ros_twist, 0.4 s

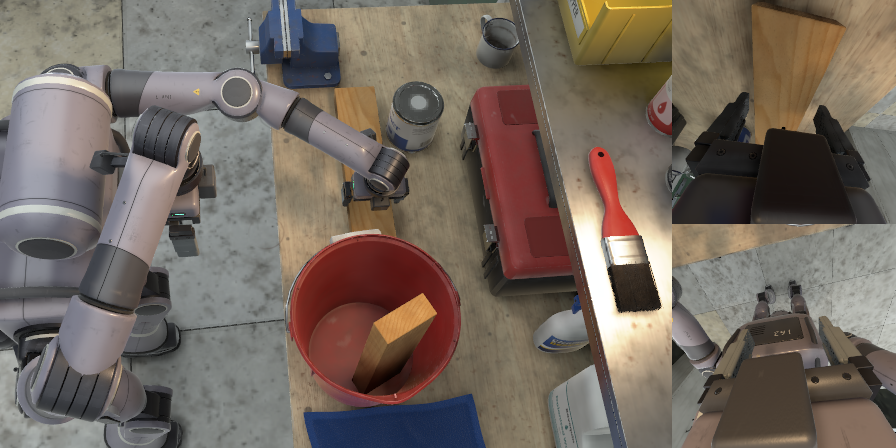R 270 -73 483, 0 0 -100, 0 -100 0, 94. L 594 134 69, -1 22 -98, -100 -1 1, 94. Camera 368 -523 1449, 10 40 -91, 99 -10 7

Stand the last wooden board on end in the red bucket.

right_twist: {linear: {x: 0.000, y: 0.000, z: 0.000}, angular: {x: 0.00, y: 0.00, z: 0.00}}
right_gripper: {position: 0.094}
left_twist: {linear: {x: 0.003, y: 0.000, z: -0.018}, angular: {x: 0.00, y: 0.00, z: 0.00}}
left_gripper: {position: 0.094}
